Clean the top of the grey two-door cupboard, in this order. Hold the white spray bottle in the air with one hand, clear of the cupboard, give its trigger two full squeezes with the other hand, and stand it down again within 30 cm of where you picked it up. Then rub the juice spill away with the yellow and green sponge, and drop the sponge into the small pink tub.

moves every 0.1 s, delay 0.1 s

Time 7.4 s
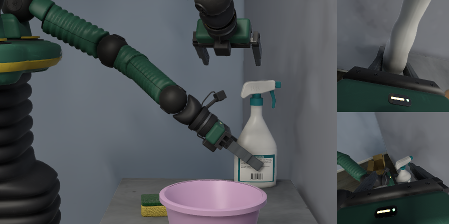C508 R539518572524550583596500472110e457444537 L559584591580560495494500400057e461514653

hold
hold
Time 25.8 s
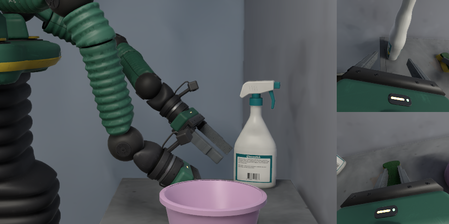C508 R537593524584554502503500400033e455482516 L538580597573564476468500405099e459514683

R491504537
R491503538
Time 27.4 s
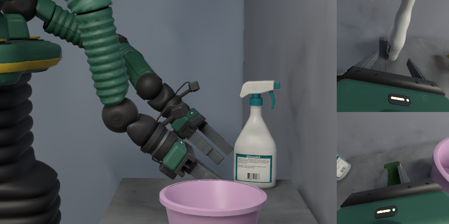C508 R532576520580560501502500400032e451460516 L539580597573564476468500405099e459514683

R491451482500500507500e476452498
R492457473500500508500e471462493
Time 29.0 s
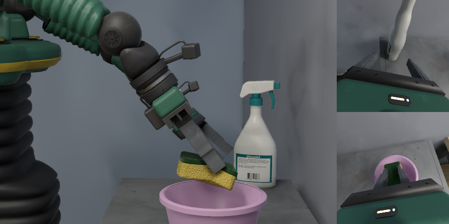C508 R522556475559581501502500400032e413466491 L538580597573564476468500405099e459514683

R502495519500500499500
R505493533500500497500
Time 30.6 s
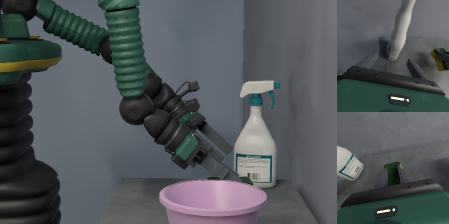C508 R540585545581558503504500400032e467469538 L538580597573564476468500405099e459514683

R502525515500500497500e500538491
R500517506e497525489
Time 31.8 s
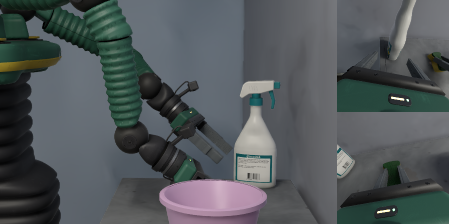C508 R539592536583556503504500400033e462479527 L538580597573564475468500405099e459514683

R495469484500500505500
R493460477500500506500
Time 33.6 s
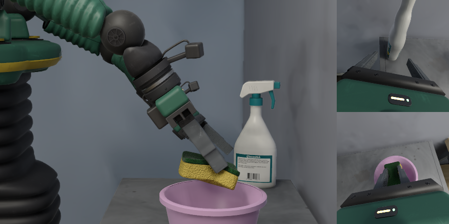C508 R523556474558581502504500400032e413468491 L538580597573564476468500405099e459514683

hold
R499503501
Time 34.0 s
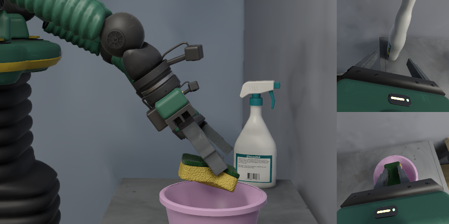C508 R523558474559581502504500400032e413469491 L538580597573564476468500405099e459514683

R500531502
R500536501
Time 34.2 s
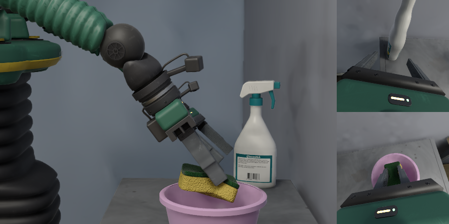C508 R523565475559581502504500400032e415474491 L538580597573564476468500405099e459514683

R499535501500501499500
R498525501
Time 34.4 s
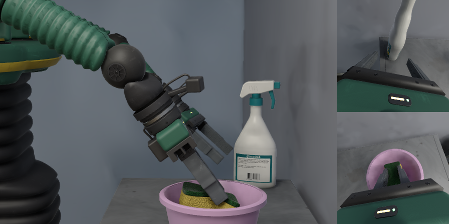C508 R523573474559581502503500400032e416480491 L538580597573564476468500405099e459514683

R498515501499500500540
R498506502500500500540
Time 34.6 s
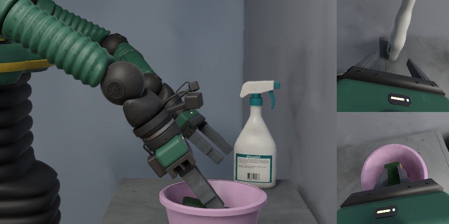C508 R523578474559581502503500400042e417483491 L538580597573564476468500405099e459514683

R499500502500500500540
R499497501500500500526
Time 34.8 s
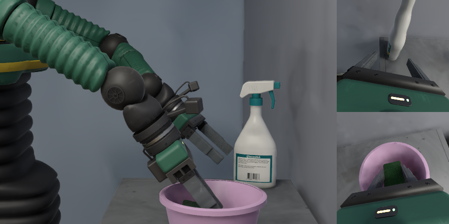C508 R523578475559581502503500400070e417483491 L538580597573564476468500405099e459514683

hold
hold
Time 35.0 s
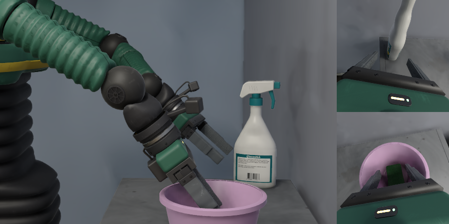C508 R523578474559581502504500400082e417483491 L538580597573564476468500405099e459514683

hold
hold
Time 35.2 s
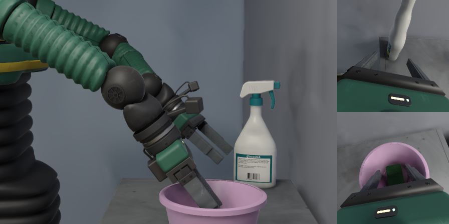C508 R523578474559581502503500400082e417483491 L538580597573564476468500405099e459514683

R497492501
R495483501499501500500
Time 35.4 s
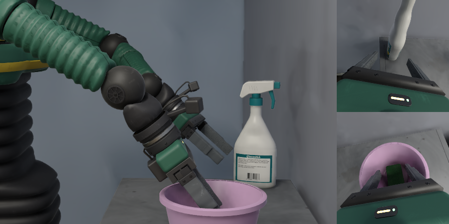C508 R523577474559581502503500400082e416483491 L538580597573564476468500405099e459514683

R493468501
R492456502
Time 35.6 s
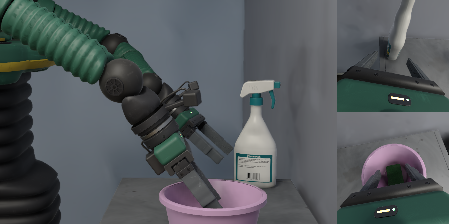C508 R522574474559581501503500400082e416480491 L538580597573564476468500405099e459514683

R491450502
R491451502
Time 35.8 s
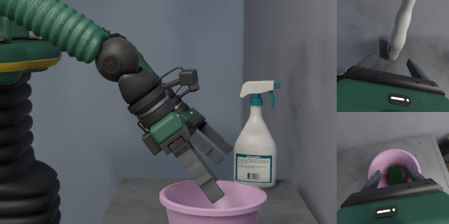C508 R520562474559581501502499400082e412470491 L538580597573564476468500405099e459514683

R493463501
R496476501
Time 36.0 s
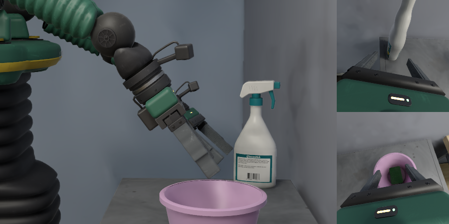C508 R518553474559581501502499400082e409464491 L538580597573564476468500405099e459514683

R498488501
hold
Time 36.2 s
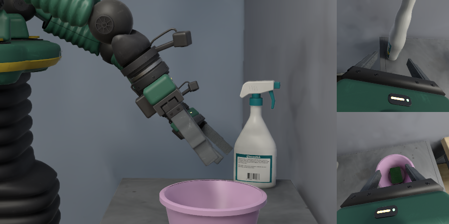C508 R518551475559581501503499400082e408463491 L538580597573564476468500405099e459514683

hold
hold
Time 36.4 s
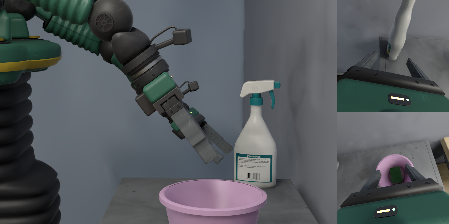C508 R518551474559581501503499400082e408463491 L538580597573564476468500405099e459514683

hold
hold
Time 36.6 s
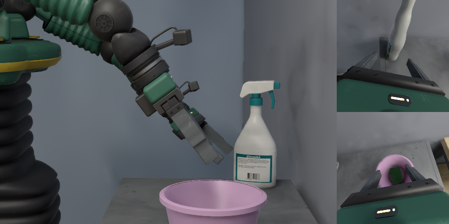C508 R518551474559581501503499400082e408463491 L538580597573564476468500405099e459514683

hold
R498498502
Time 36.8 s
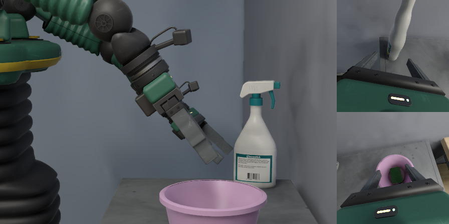C508 R518551474559581501503499400082e408463491 L538580597573564476468500405099e459514683

hold
hold
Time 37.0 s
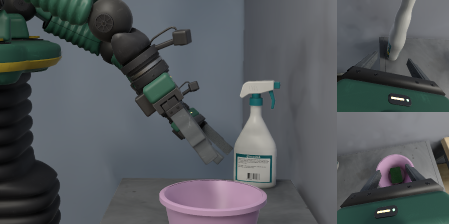C508 R518551475559581501503499400082e408463491 L538580597573564476468500405099e459514683

hold
hold
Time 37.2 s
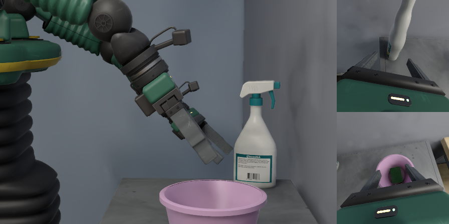C508 R518551475559581501503499400082e408463491 L538580597573564476468500405099e459514683

hold
hold
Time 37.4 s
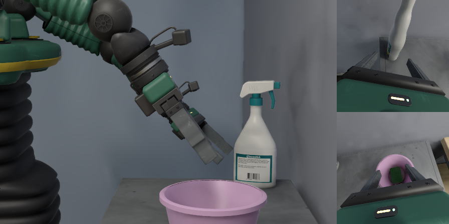C508 R518551475559581501503499400082e408463491 L538580597573564476468500405099e459514683

hold
hold
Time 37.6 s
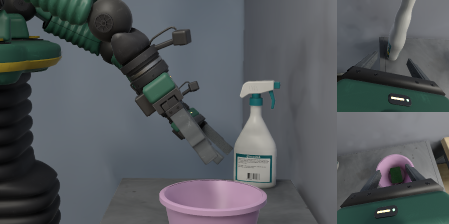C508 R518551475559581501503499400082e408463491 L538580597573564476468500405099e459514683

hold
hold
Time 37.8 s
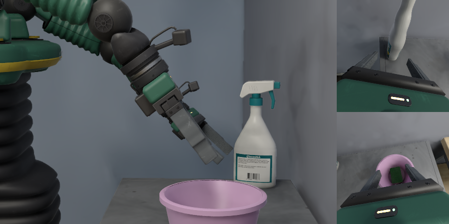C508 R518551475559581501503499400082e408463491 L538580597573564476468500405099e459514683

hold
hold
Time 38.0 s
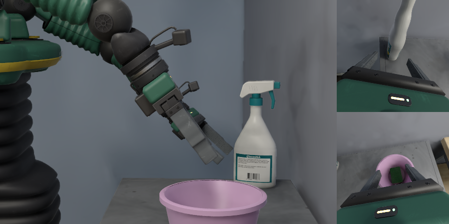C508 R518551475559581501503499400082e408463491 L538580597573564476468500405099e459514683

hold
hold
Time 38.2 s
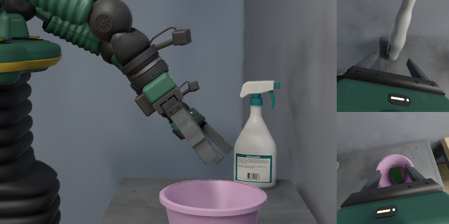C508 R518551475559581501503499400082e408463491 L538580597573564476468500405099e459514683

hold
hold
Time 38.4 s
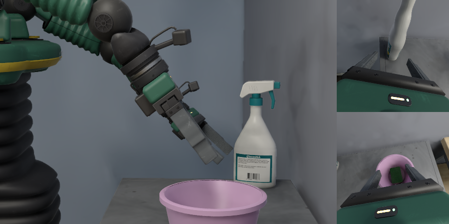C508 R518551475559581501503499400082e408463491 L538580597573564476468500405099e459514683

done
